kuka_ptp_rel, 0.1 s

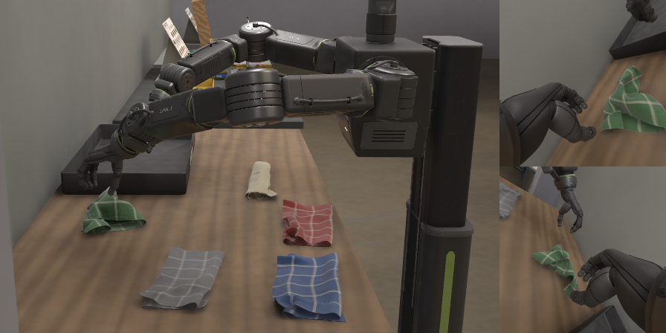R joints 101 45 -112 97 89 -28 10, 593 -112 143, 12 13 -98, 69 70 18, 26, tips 12 20 104, 17 59 105, 3 59 105, -11 59 102, -23 61 92. L joints 96 35 -111 86 65 -30 42, 653 104 115, 17 -9 -98, -87 46 -19, 34, tips 12 -16 104, 18 -63 106, 4 -63 105, -11 -63 102, -23 -65 92. Torso joints 741. Base. Camera 380 1544 570, -3 -96 -27, -100 3 1

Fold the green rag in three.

R: PTP_REL {A1 0.22, A2 0.06, A3 0.10, A4 0.08, A5 0.24, A6 -0.24, A7 -0.09}
R: GRIP(25.9)
L: PTP_REL {A1 -0.94, A2 -0.89, A3 0.15, A4 -0.67, A5 -3.57, A6 -1.55, A7 4.67}
L: GRIP(38.1)
L: SET_thumb({thumb_x -0.1, thumb_y 1.9, thumb_z 0.0})
L: SET_index({index_x 0.0, index_y -1.0, index_z 0.0})
L: SET_middle({middle_x -0.3, middle_y -1.8, middle_z 0.0})
L: SET_little({little_x -0.1, little_y -1.7, little_z 0.0})
SET_torso({t1 -2.2})
